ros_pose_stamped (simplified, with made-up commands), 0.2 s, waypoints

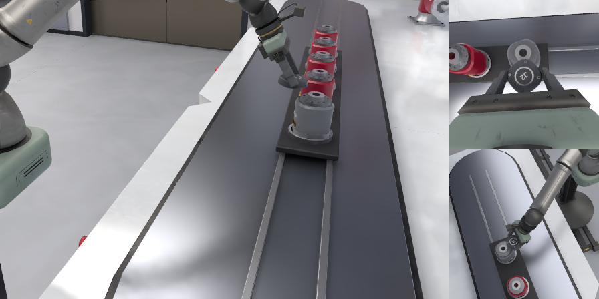R 377 -650 1047, 2 -54 -84, -100 -4 0, 74. Base. Camera -829 -706 1451, 87 16 -47, 21 -98 6
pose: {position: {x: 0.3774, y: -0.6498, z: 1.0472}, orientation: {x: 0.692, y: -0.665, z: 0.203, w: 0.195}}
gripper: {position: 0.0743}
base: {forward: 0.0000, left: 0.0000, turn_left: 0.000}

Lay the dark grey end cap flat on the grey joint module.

pose: {position: {x: 0.3785, y: -0.6767, z: 1.0452}, orientation: {x: 0.692, y: -0.664, z: 0.204, w: 0.195}}
gripper: {position: 0.0643}
